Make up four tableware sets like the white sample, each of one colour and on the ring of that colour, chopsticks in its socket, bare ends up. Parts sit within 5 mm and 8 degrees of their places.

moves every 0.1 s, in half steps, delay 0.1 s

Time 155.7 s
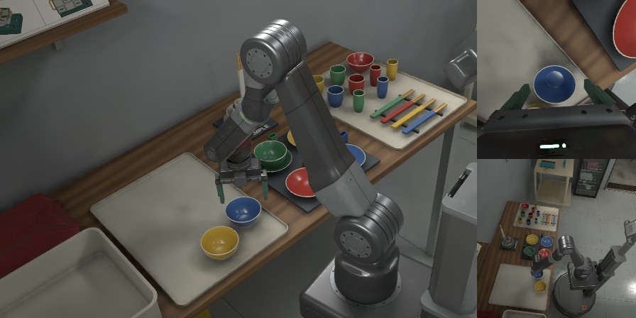C539 R474769531500600501600500500110e503632490

hold
R501500498
hold
hold
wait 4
R502518501
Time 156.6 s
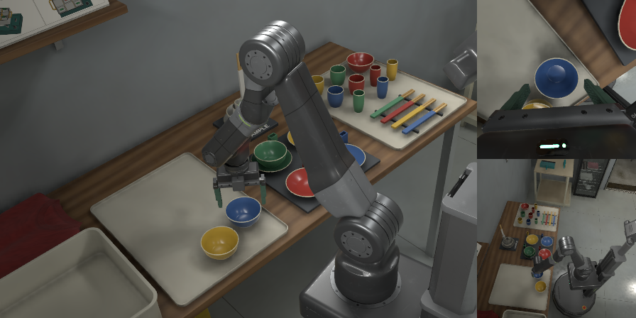C539 R474770530500600500600500500110e502632490

R502536501
R502544501
R502538499
R502522499
hold
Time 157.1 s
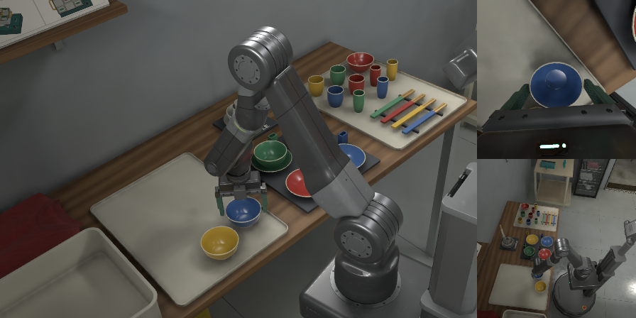C539 R474779530500600500600500500110e496638495

hold
R501500498500500500482
hold
hold
R502498499
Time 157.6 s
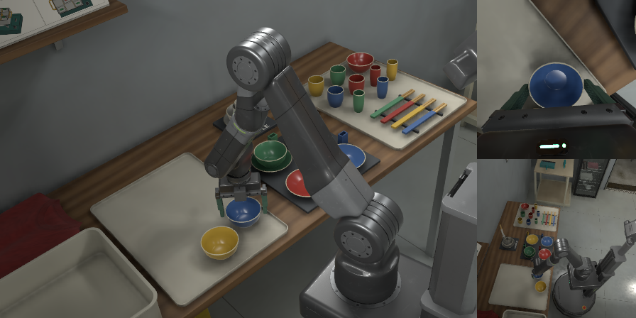C539 R474779530500600500600500500110e496638495

hold
hold
R502496499
R502480499
R505464503
R525454516
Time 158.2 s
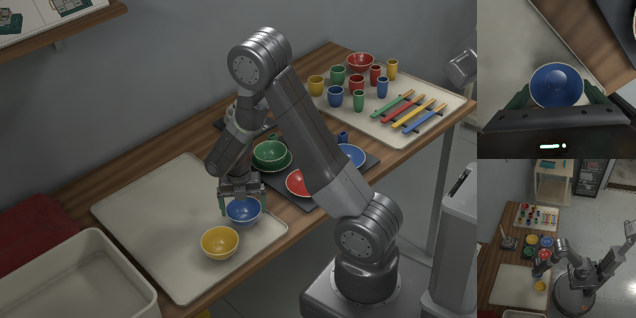C539 R474777530500600500600500500101e498635493

R550454532
R573466546
R588480557
R594488563
R596492563
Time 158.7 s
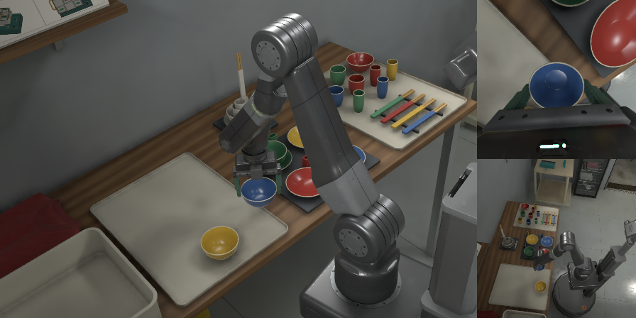C539 R494768544499600499600501500101e513631498

R596494563501500498500
R596494563
R594494563
R594494563
R596492561
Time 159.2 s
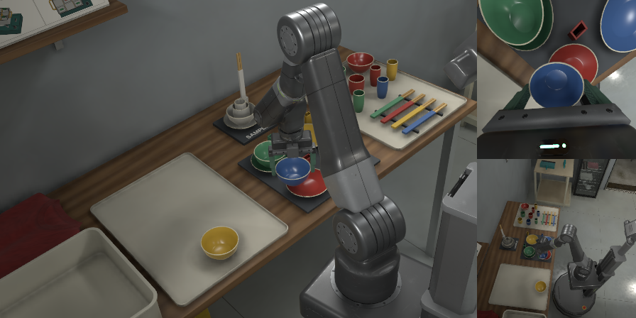C539 R517766559500600500600500500101e525632508

R596492561
R594494561
R592494564
R591498560
R583504554
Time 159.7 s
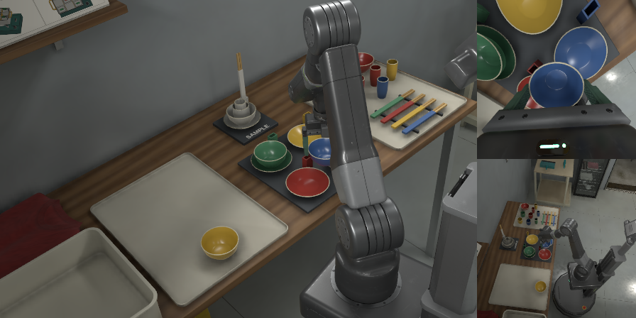C539 R542765576500600500600500500101e537636518

R558514536
R530520519
R510514506
hold
R499500496
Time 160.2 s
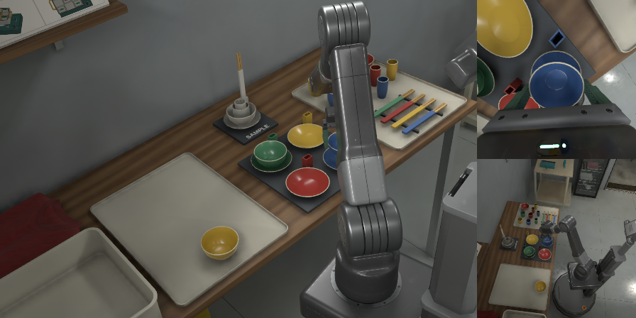C539 R553768584500600500600500500101e541640524

hold
hold
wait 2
R497498497
hold
hold
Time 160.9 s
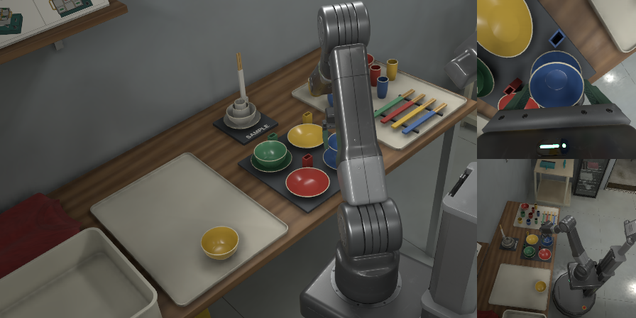C539 R553769583500600500600500500101e541640524

hold
R501514498
R501530498
R499532498
R499522498
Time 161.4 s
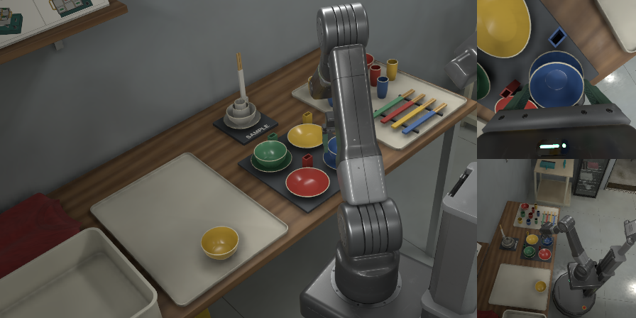C539 R553774583500600500600500500101e541642527

R499512496
hold
hold
hold
R500498500500502500510
hold
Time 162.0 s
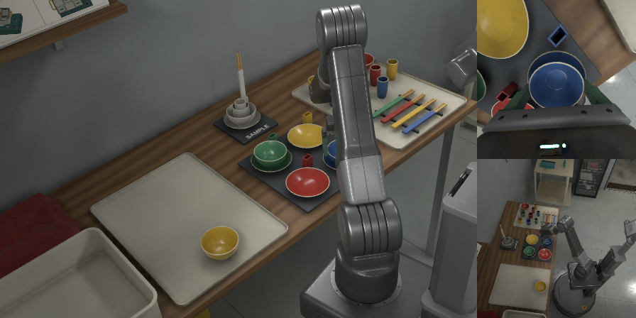C539 R553776583500600500600500499101e541643528

R499498498500500500500
hold
hold
hold
R501490498
R501474498
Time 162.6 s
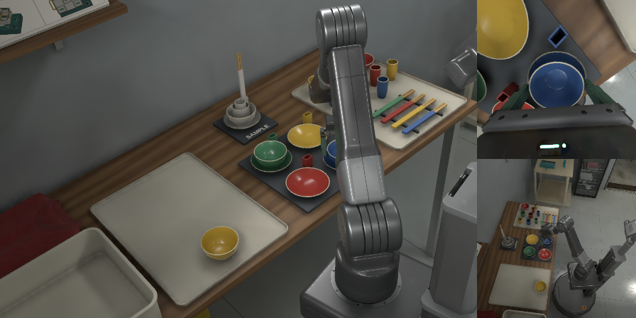C539 R553775583500600500600500499110e541643528

R493462491
R481458483
R461464465
R439480446
R424494434
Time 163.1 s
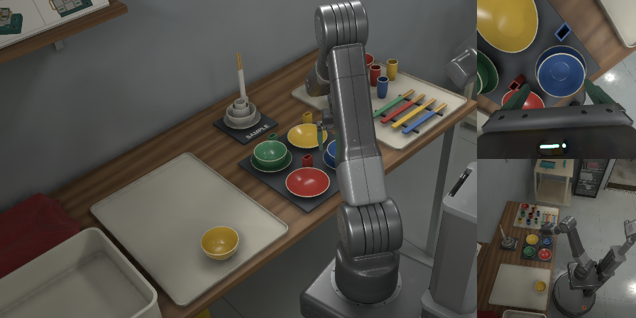C539 R545766576500600500600500499110e537636518

R418500429
R418502427
R418502427
R418502427
R418502427
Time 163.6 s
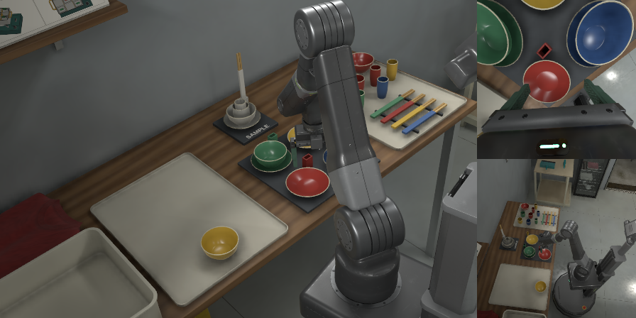C539 R523767557501600500600499499110e526631506

R418502427
R418502427
R418502429
R418502429
R418502429
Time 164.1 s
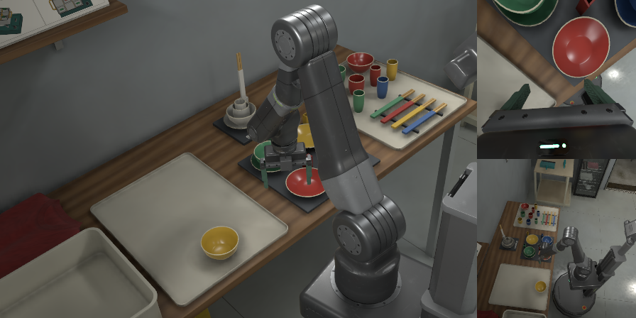C539 R502768540501600500600499499110e515629495

R416502430
R418502427
R418502427
R418502429
R416502430
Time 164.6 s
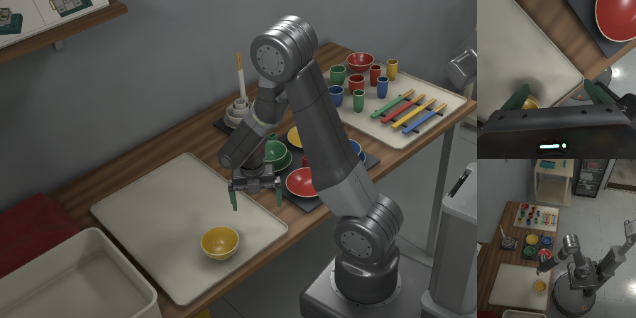C539 R478769519501600500600499499110e505629483

R419502431
R422502434
R435502445
R454500461
R475500478
